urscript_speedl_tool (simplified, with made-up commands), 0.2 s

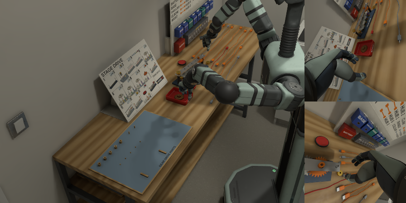R 269 1071 1888, 0 100 -1, -22 1 97, 36, tips 13 15 104, 20 63 105, 5 63 105, -8 34 55. L 107 1064 1398, 0 100 0, 37 0 -93, 40, tips 13 -13 105, 20 -65 105, 6 -66 106, -9 -34 55. Base. Camera 1203, -4 62 79, 100 7 0

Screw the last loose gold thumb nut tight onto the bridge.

right: speedl(in_tool([-0.086, 0.056, 0.167, -0.02, 0.02, -1.33]), a=5)
right: rq_move(140)
right: set_thumb([0.000, 0.000, 0.000])
right: set_index([0.000, 0.000, 0.000])
right: set_middle([0.000, 0.000, 0.000])
right: set_ring([0.000, 0.000, 0.000])
left: speedl(in_tool([0.002, -0.001, -0.001, 0.00, 0.00, 0.00]), a=5)
left: rq_move(127)
left: set_thumb([0.000, 0.000, 0.000])
left: set_index([0.000, 0.000, 0.000])
left: set_middle([0.000, 0.000, 0.000])
left: set_ring([0.000, 0.000, 0.000])
set_base([0.000, 0.000, 0.00])
